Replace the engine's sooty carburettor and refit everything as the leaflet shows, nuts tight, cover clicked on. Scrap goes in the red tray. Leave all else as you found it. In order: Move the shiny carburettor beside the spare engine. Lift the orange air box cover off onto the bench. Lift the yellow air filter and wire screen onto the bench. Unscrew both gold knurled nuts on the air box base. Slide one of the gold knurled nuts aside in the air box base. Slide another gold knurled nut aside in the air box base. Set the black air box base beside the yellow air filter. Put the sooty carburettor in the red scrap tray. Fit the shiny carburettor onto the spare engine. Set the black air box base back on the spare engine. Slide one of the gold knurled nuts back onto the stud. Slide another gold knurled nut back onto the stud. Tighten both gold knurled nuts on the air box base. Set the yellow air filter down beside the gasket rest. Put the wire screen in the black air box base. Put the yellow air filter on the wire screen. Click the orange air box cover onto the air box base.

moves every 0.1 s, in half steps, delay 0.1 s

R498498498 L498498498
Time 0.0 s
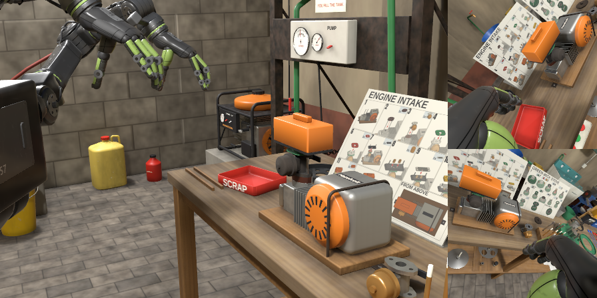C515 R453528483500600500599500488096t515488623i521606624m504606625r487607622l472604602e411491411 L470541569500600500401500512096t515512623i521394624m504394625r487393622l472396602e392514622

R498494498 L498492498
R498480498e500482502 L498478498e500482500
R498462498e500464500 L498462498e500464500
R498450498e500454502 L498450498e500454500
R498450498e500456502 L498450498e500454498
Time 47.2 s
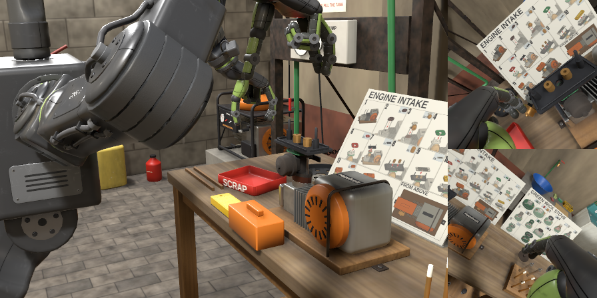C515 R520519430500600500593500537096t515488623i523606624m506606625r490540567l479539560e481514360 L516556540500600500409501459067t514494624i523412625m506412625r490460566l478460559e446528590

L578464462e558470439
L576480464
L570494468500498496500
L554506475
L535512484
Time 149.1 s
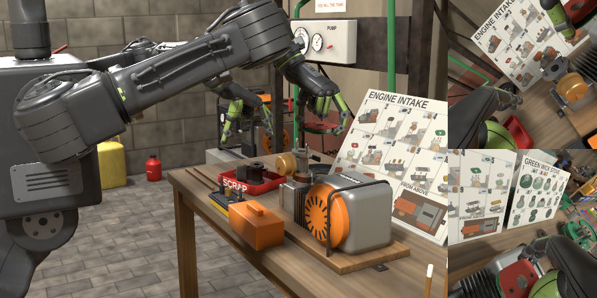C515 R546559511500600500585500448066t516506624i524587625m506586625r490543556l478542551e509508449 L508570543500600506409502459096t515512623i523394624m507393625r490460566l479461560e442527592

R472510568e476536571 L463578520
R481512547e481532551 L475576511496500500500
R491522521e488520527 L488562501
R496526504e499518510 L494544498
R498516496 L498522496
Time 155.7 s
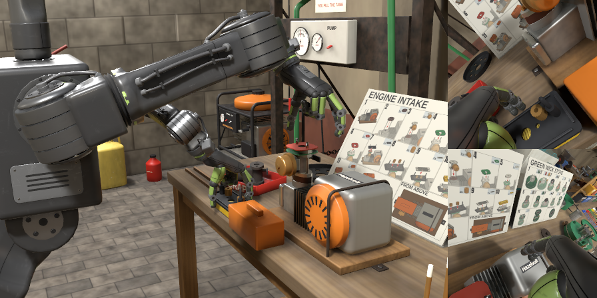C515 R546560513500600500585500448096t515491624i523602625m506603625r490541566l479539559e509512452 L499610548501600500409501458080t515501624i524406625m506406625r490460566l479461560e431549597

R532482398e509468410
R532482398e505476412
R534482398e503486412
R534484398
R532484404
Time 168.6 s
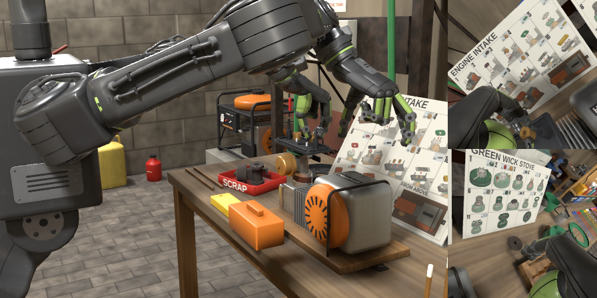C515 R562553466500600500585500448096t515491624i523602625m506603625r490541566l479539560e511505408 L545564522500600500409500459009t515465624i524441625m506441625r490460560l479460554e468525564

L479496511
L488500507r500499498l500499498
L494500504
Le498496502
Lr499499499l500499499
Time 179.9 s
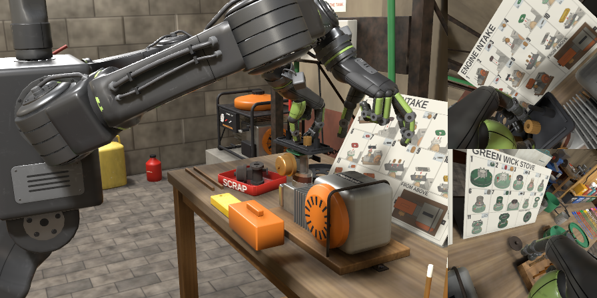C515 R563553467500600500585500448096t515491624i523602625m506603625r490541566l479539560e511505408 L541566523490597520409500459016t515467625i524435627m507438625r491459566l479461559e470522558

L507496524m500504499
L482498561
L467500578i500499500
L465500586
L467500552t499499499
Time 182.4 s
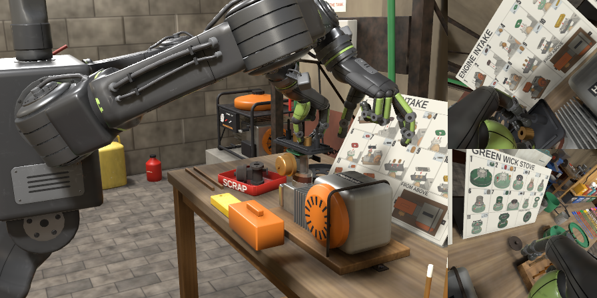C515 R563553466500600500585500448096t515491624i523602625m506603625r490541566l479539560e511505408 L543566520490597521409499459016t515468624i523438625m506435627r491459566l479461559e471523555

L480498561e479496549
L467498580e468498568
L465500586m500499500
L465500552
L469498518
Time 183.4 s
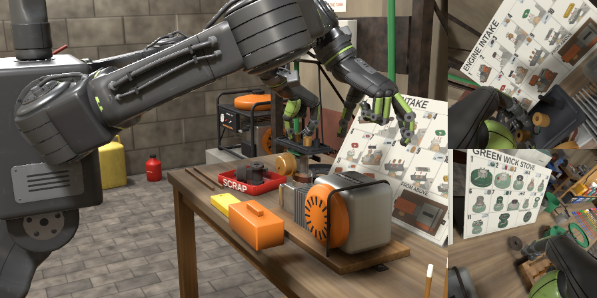C515 R562553467500600500585500448096t515491624i523602625m506603625r490541566l479539560e511505408 L539566527490597520409500459016t515468624i523438625m506436626r491459566l479461559e468523562

L506496470m500501500e512498473
L497498490m500506498
Lm500507498
Lm500508498
Lm500509497
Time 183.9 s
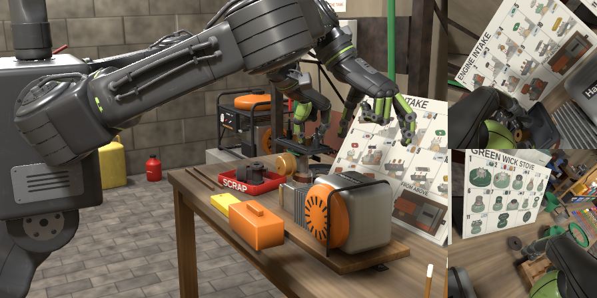C515 R562553466500600500585500448096t515491624i523602625m506603625r490541566l479539560e511505408 L543566519491597521409500459016t515468624i523439625m506433627r491459566l479461559e472522555

L504498504m500510497
L515498511m499510496
L504498530m499509497
L483498557
L464500576t499499500m500501500
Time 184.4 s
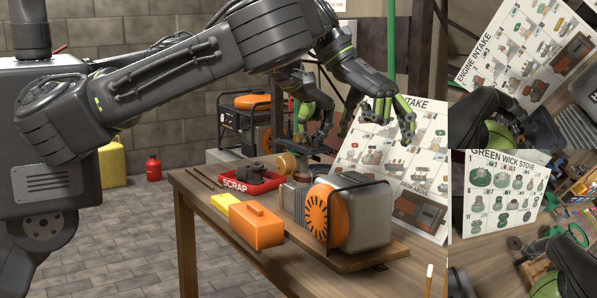C515 R562553466500600500585500448096t515491624i523603625m506603625r490541566l479539560e511505408 L545566521490597520409499459013t516468624i523439625m506443624r491459566l479461559e471522556

L455500582m500496501
L465498554m500494502e471494546
L483496523m500497501e487492517
hold
L498498496
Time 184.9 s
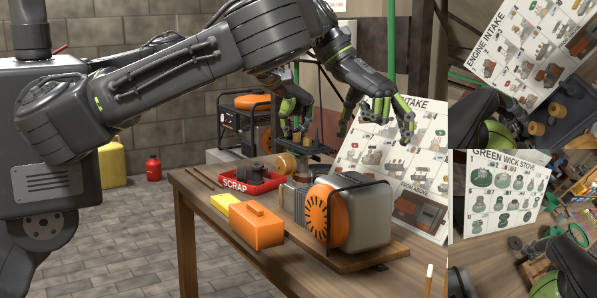C515 R562553467500600500585500448096t515491624i523602625m506603625r490541566l479539560e511505408 L537566537491598520409500459014t515468624i523439625m506439625r491459566l479461559e463522570

hold
hold
L490498497
L487498489
L500498464i500501500
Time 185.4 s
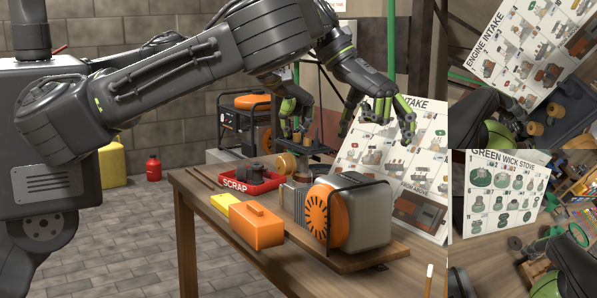C515 R563553466500600500585500448096t515491624i523602625m506603625r490541566l479539560e511505408 L536566536491597520409500459014t515468624i524438625m506439625r491459566l479461559e463522570

L518498435i500504500
L529498420
L531498420
L529498454i500503499m500502499
L522498493
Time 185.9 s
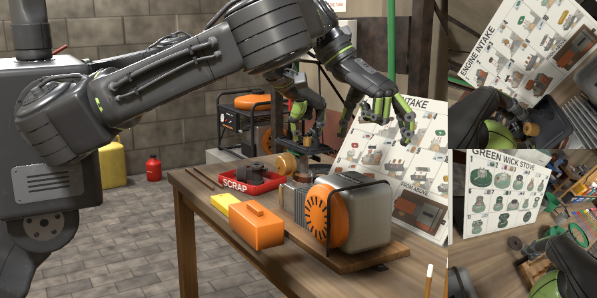C515 R562553466500600500585500448096t515491624i523602625m506603625r490541566l479539560e511505408 L542566522490597521409500459016t515468624i524436627m506437626r491459566l479461559e471522557

L500498536
L476498567i500499500e475496557
L465498584
L465498580t497497499
L466500540t499499500
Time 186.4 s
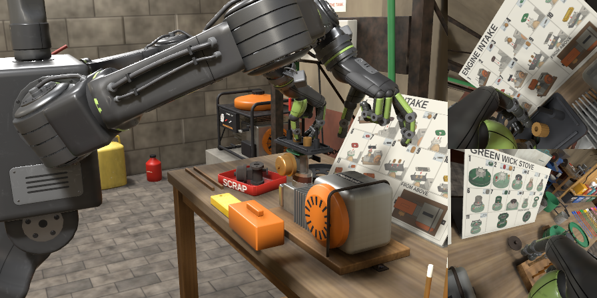C515 R562553466500600500585500448096t515491624i523602625m506603625r490541566l479539560e511505408 L541566531491597521409500459015t516468625i524439626m506439625r491459566l479461559e467522565

L472500504t496496499
L494498462
L518496433
L529498416i500506498e540494424
L531498418
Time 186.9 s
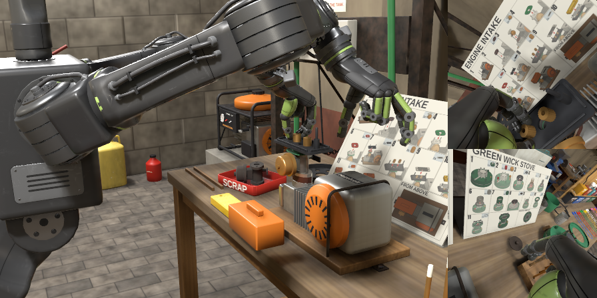C515 R562553467500600500585500448096t515491624i523602625m506603625r490541566l479539560e511505408 L538566530491597520409500458017t515467624i524437626m506435626r491459566l479461559e467523565

L529496454i500503499
L522496493
L500498536m500503499
L476498567
L465500584i500499500
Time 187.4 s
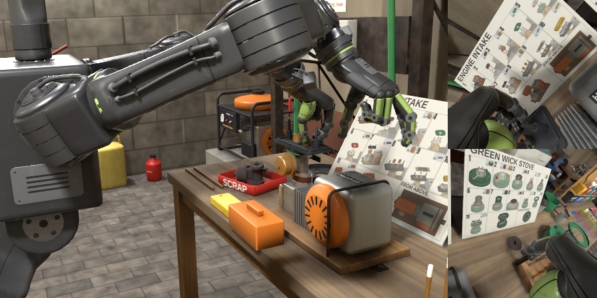C515 R562553465500600501585500448096t515491624i523602625m506603625r490541566l479539560e511505408 L544566522490597520409499460014t517468624i524439625m506439625r491459566l479461559e471522556

L465500580
L466500540e476496539
L472498504
L494496462
L518496433i500502500
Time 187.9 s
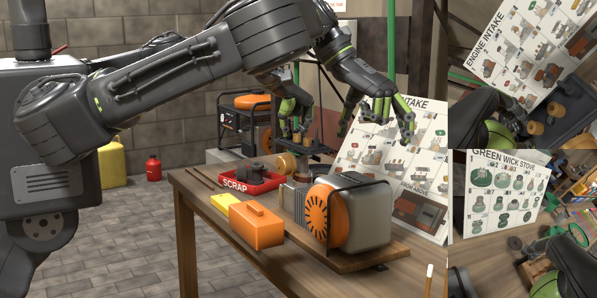C515 R562553467500600500585500448096t515491624i523602625m506603625r490541566l479539560e511505408 L536566536491598520409500459015t515468624i524437625m506439625r491459566l479461559e463522570

L529498416i500506499
L529498418i500503500
L529498454i500503500
L522498493i500503499
L500498536e491496521
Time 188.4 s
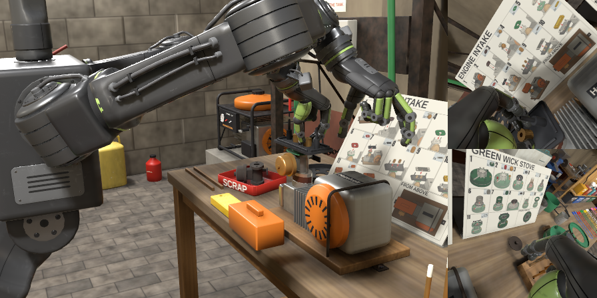C515 R563553466500600500585500448096t515491624i523603625m506603625r490541566l479539560e511505408 L544566520490597520409499459015t515467624i524439626m506436626r491459566l479461559e472523555

L476498567
L465498584i500499500
L465500580
L466498540
L472498506
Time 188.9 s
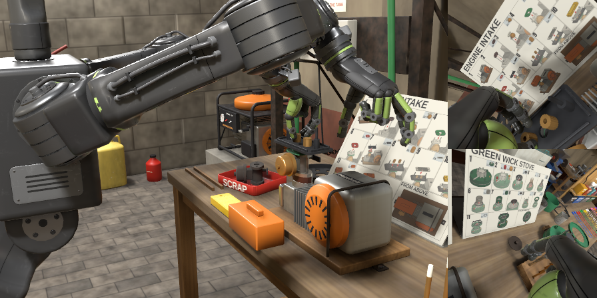C515 R562553466500600500585500448096t515491624i523602625m506603625r490541566l479539560e511505408 L539566534491598520409500460017t518471625i524439625m506439625r491459566l479461559e465523568

L494498460
L518498431e533492442
L529498416i500505499
L529496420
L529496454
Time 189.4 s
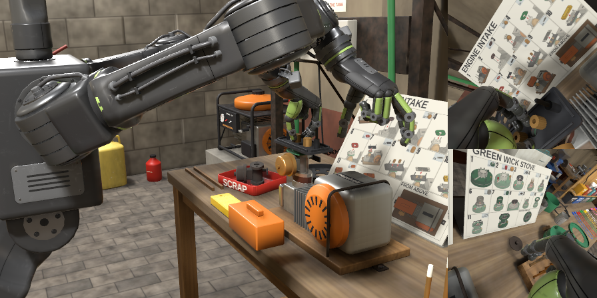C515 R562553467500600500585500448096t515491624i523602625m506603625r490541566l479539560e511505408 L540566526490597521409500459016t515467624i524436626m506437625r491459566l479461559e469522561

L522498493
L500498536
L476498567
L465498584
L465500580e464498564
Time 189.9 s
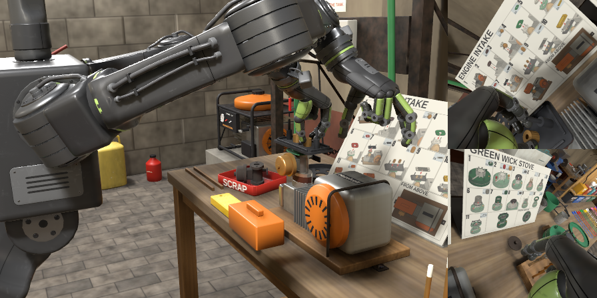C515 R562553465500600501585500448096t515491624i523602625m506603625r490541566l479539560e511505408 L543566526491597521409500460017t517471625i524439625m506439625r491459566l479461559e469522560

L466500540
L472498504
L494496460
L518496431
L529498416i499505499
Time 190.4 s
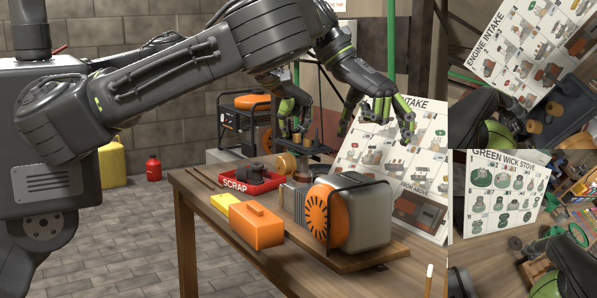C515 R562553467500600500585500448096t515491624i523602625m506603625r490541566l479539560e511505408 L536566534491597520409500459016t515468624i524434626m506439625r491459566l479461559e465522568

L529498420
L529498454
L522498493
L500498536e491496521
L476498567
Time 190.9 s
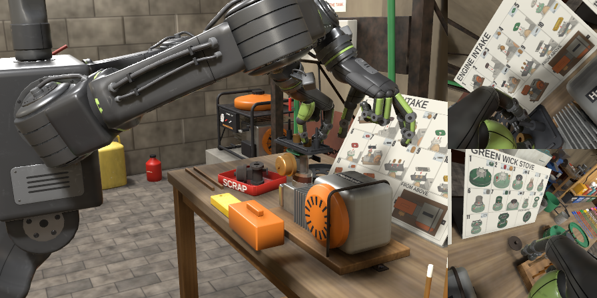C515 R562553466500600500585500448096t515491624i523602625m506603625r490541566l479539560e511505408 L545566520490597521409499459014t515468624i523439625m506438625r491459566l479461559e472523554

L465498584
L465500578
L466498540
L472498504
L494498460
